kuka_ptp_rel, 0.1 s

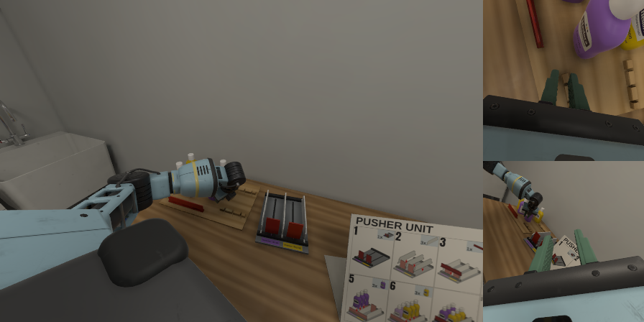R joints 17 50 6 138 -71 41 -80, 376 -177 1177, 41 91 1, 65 -30 70, 36. L joints 68 58 -63 88 -135 95 114, 488 509 891, 3 48 -88, 100 -5 1, 17. Torso joints 486. Base. Head 41 31. Camera 121 59 1432, 64 56 -52, 66 -75 0

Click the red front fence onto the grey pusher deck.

L: PTP_REL {A1 -0.78, A2 1.09, A3 0.98, A4 -0.46, A5 1.41, A6 0.47, A7 2.21}
